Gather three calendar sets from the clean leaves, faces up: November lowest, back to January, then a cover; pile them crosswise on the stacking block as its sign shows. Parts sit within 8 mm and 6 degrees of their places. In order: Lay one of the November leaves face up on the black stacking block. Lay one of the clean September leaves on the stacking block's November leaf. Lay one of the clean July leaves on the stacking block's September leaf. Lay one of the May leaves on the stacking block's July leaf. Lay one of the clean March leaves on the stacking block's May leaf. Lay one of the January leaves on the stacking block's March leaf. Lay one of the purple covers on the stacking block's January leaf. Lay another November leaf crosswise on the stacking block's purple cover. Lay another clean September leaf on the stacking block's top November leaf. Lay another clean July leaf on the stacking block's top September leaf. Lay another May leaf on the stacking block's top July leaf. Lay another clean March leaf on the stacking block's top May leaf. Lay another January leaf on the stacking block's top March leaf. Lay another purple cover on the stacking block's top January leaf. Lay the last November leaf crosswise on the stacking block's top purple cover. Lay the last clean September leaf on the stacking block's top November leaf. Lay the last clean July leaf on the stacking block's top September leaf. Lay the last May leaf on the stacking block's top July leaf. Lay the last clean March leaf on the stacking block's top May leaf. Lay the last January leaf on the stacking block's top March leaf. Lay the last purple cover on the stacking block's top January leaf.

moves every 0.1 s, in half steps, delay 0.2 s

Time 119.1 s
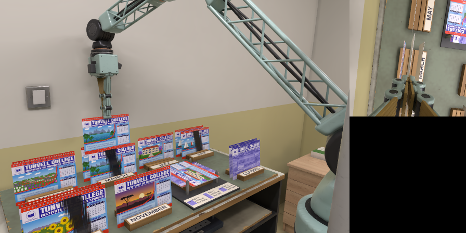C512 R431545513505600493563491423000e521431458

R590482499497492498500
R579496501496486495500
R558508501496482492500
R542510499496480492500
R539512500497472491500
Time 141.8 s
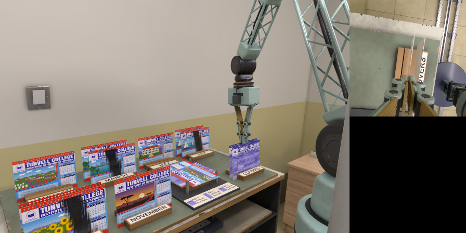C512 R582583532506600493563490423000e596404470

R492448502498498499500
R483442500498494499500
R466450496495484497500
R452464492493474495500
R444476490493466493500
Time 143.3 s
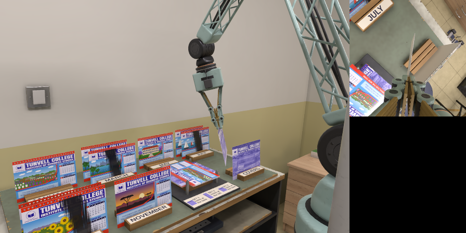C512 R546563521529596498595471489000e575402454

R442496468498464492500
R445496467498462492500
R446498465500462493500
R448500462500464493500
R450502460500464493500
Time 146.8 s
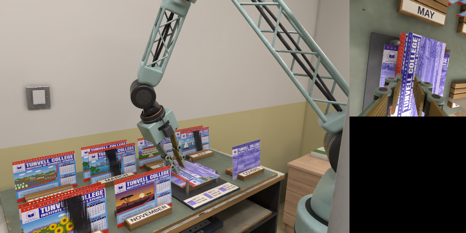C512 R504600488537588530568452556026e524421440

R488502489
hold
hold
hold
R500498500
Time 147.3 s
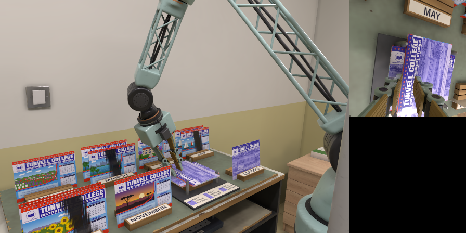C512 R502601487536588530568453556026e522422439

hold
hold
hold
R500498500
hold
hold
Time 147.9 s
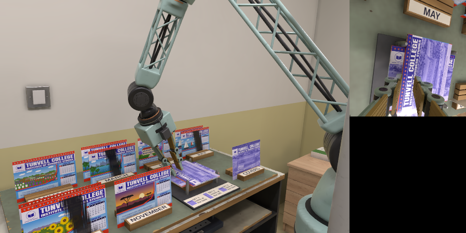C512 R502601487536588530568453556026e523422439

hold
R498484499
R495468497500502500483
R487454487501512503500
R476454479501524506500
R470462472502532508500
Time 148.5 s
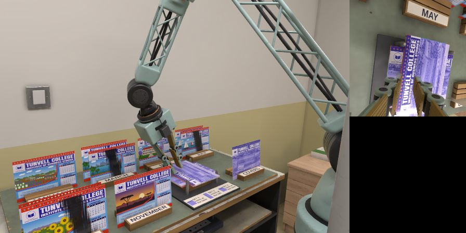C512 R502596486536588529569453555022e526419437

R469470471500536510500
R469480474500536510500
R471482475499534509500
R471484475499532509500
R472484474499532509500
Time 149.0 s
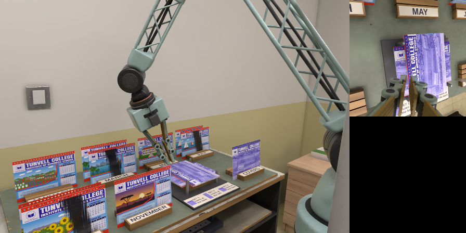C512 R493587478536591519587460529008e530416434

R472484471500534510500
R470484470500536510500
R469484467500536510500
R468484466499536512500
R470486462499538512500
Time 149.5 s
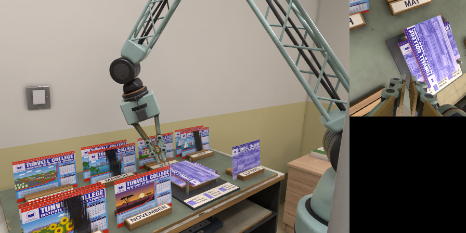C512 R486582470532594510595468500008e531414433

R473486462499538512500
R474486460499538512500
R476486461499538512500
R477486460499538512500
R479490456498536511500
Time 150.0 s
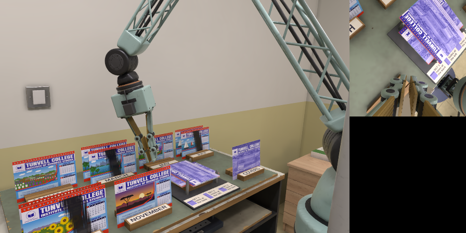C512 R479579461526597502592476470008e535412430

R483490454496536512500
R483490454498538513500
R487490455499538512500
R488494453499536512500
R491496453500532510500
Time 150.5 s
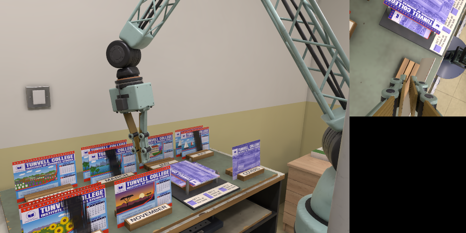C512 R474576449515599495579485440008e540408425

R494494452499526509500
R495498458498518506500
R498500472
R500500483
R502500494497500501500
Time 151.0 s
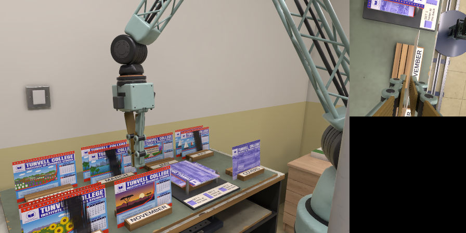C512 R472575437506600493563491423008e544405420

hold
hold
hold
hold
hold
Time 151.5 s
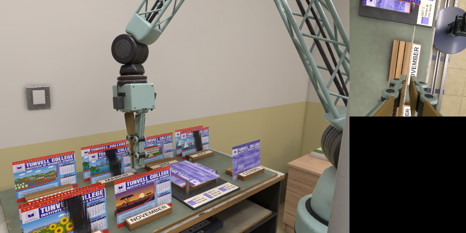C512 R473575436506600492563490423008e545404420

R499502502
hold
hold
hold
R508508503
R514516507
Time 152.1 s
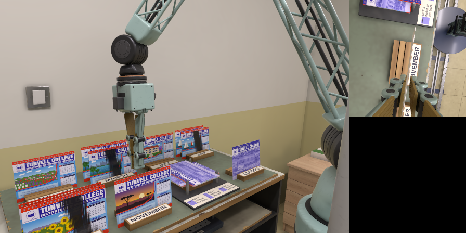C512 R473575436506599492563490423008e544405420

R519524511
R521528512
R518528510
R512522508
R505512503
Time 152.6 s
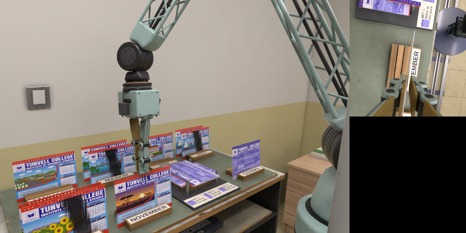C512 R477581439506599492563490423008e543406422

R503506499
R501502498
hold
hold
R500500500500500500492
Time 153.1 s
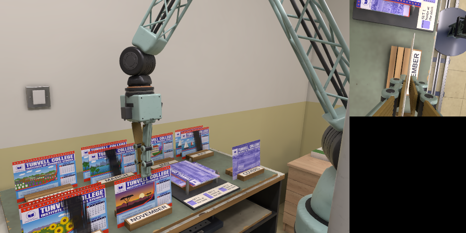C512 R478583439506600492563490423008e542406423

hold
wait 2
R500498500
R499484502
R498464503
R500440510
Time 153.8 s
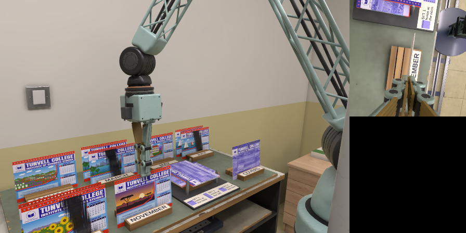C512 R478583439506599492563490423000e543406423

R505424518498500499500
R519428542495500494500
R536444568490500490500
R549466587485500487500
R557482593486500485500
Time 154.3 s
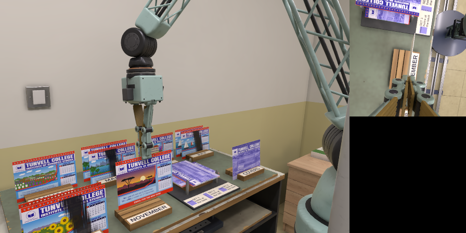C512 R480566445507599490563488423000e554401424

R561496595489500485500
R564502595489500485500
R565506596489500485500
R565510596489498485500
R564514595489498485500
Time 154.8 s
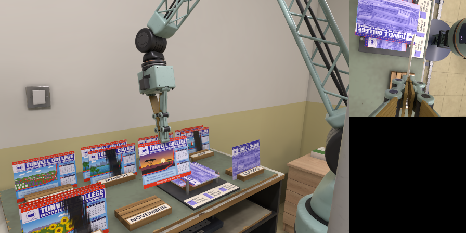C512 R497563472518595475560469426000e554405442

R565516593489498485500
R563520589490498486500
R558526581492498487500
R545534558496498492500
R530538538499498494500
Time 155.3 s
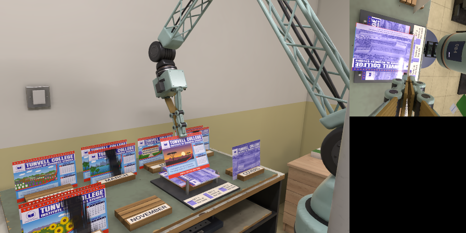C512 R511566494527590465557456431000e552414463

R516534516
R504526505
R500514500
hold
hold
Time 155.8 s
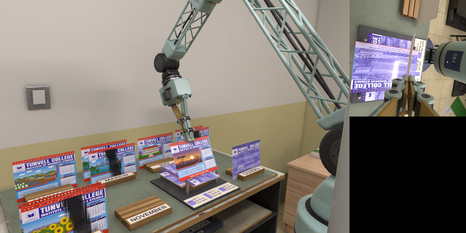C512 R516574501530588464556453432000e549418469

hold
R500500500500500500520
hold
hold
hold
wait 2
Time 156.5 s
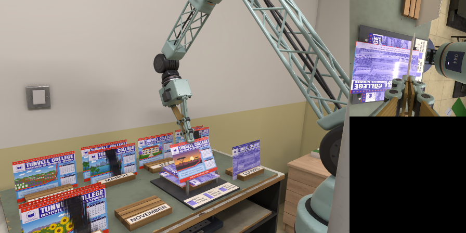C512 R516574501530588464556453432000e550418469

hold
hold
R499502502
R494510508
R486522517
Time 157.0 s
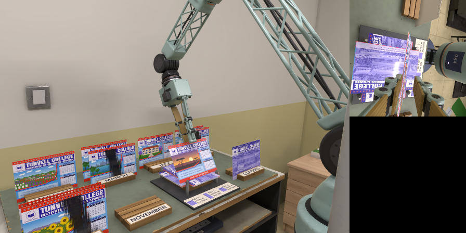C512 R516574501530588464556453432026e549418469

R479540527
R476554532
R477562530
R479564524
R482562522
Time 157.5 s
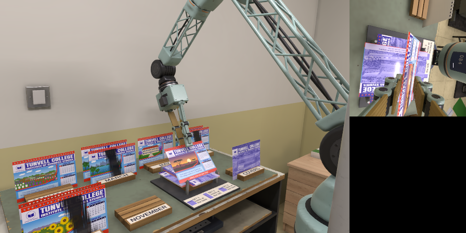C512 R511583507530588463556452432026e542427477

R485558519
R488546514
R492534509
R493524510
R493518510
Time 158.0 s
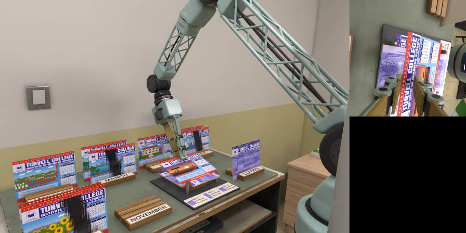C512 R507598512531588463556452432026e535437485

R492508512
R490500510
hold
hold
R500500500
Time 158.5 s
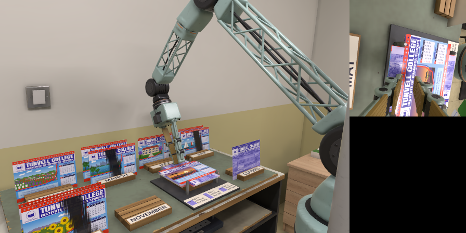C512 R505601514530588464556453432026e534439486

hold
R500498500
R498484499
R495470494500500500483
R479458471
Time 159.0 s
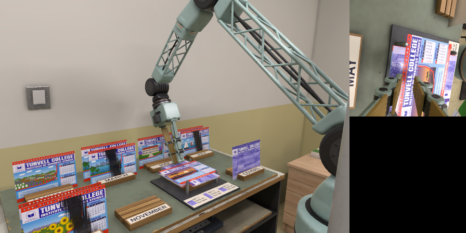C512 R505599514530588464556453432026e534438486

R461456447502500501500
R446460427505500503500
R437466418507500505500
R434476413505500506500
R432480412505502506500
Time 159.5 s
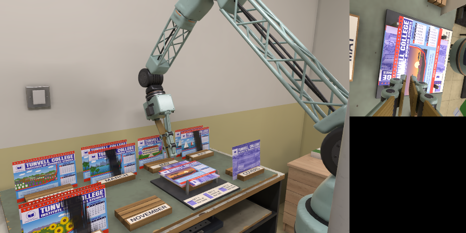C512 R495589500528590468557457430008e533429472

R433482410504502508500
R433482410504500508500
R432482412506500509500
R431482409506502509500
R433484410506502509500
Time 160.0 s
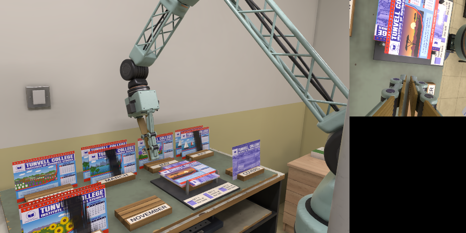C512 R477584476523594474560465428008e529422453

R432484412504502508500
R432484412504502508500
R430484411504500508500
R430486411506500509500
R430486411505502511500
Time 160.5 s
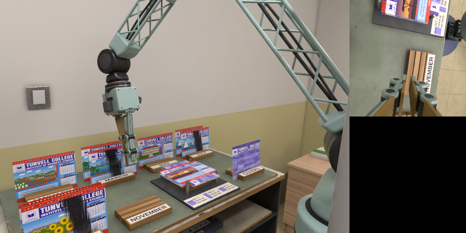C512 R460580452518597481561474425008e526419435

R432488412503502509500
R432490412504500508500
R430492411506500509500
R430492411506500509500
R432492412506500509500
